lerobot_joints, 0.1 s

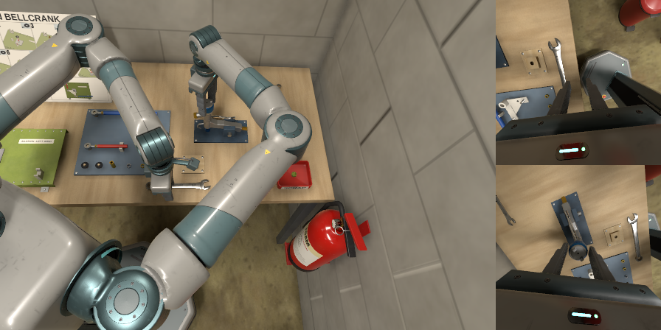R joints 93 16 -92 84 -87 89 156, 656 -31 157, 0 0 -100, -100 -3 0, 53. L joints 91 3 -98 124 86 -83 -118, 360 -74 101, 0 0 -100, -86 -51 0, 38. Torso joints 727. Base. Camera 104 -372 993, 45 13 -88, 46 -88 10
{"right_j1.pos": 92.8, "right_j2.pos": 16.3, "right_j3.pos": -91.9, "right_j4.pos": 83.6, "right_j5.pos": -87.3, "right_j6.pos": 89.1, "right_j7.pos": 155.5, "right_grip.pos": 41, "left_j1.pos": 91.2, "left_j2.pos": 3.0, "left_j3.pos": -98.1, "left_j4.pos": 124.1, "left_j5.pos": 86.1, "left_j6.pos": -82.7, "left_j7.pos": -117.9, "left_grip.pos": 30, "t1.pos": 727.4, "forward.pos": 0.0, "left.pos": 0.0, "turn_left.pos": 0.0}

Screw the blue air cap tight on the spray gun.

{"right_j1.pos": 92.6, "right_j2.pos": 16.2, "right_j3.pos": -91.5, "right_j4.pos": 83.4, "right_j5.pos": -87.5, "right_j6.pos": 89.4, "right_j7.pos": 135.1, "right_grip.pos": 41, "left_j1.pos": 91.2, "left_j2.pos": 3.0, "left_j3.pos": -98.1, "left_j4.pos": 124.1, "left_j5.pos": 86.1, "left_j6.pos": -82.7, "left_j7.pos": -117.9, "left_grip.pos": 30, "t1.pos": 727.4, "forward.pos": 0.2, "left.pos": 0.2, "turn_left.pos": 0.0}
